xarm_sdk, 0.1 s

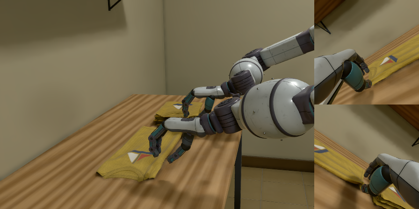R 671 1 882, 47 0 -88, 88 1 47, 26, tips 21 35 153, 30 81 155, 6 81 154. L 667 418 882, 47 1 -88, -88 -1 -47, 27, tips 21 -35 153, 30 -82 154, 6 -82 154. Base. Camera 355 1431 1325, 30 -92 -26, -95 -30 -4
right.set_servo_cartesian([670.6, 0.9, 882.3, 152.0, 0.5, 90.6])
right.set_gripper_position(186)
right.move_thumb(21.4, 34.8, 153.1)
right.move_index(29.5, 81.2, 154.5)
right.move_middle(5.8, 81.3, 154.2)
left.set_servo_cartesian([666.7, 418.0, 882.3, -152.0, 0.2, -89.4])
left.set_gripper_position(190)
left.move_thumb(21.4, -34.7, 153.3)
left.move_index(29.7, -81.6, 154.3)
left.move_middle(5.6, -81.8, 154.4)
base.move(0.0, 0.0, 0.0)

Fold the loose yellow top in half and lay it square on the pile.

right.set_servo_cartesian([677.5, 6.0, 886.4, 152.6, 0.8, 91.9])
right.set_gripper_position(299)
right.move_thumb(21.4, 25.1, 153.1)
right.move_index(29.5, 90.9, 154.5)
right.move_middle(5.8, 91.1, 154.2)
left.set_servo_cartesian([669.3, 412.1, 886.2, -152.4, 0.8, -91.3])
left.set_gripper_position(291)
left.move_thumb(21.4, -25.5, 153.3)
left.move_index(29.7, -90.3, 154.3)
left.move_middle(5.6, -90.5, 154.4)
base.move(-0.1, -0.1, 0.0)
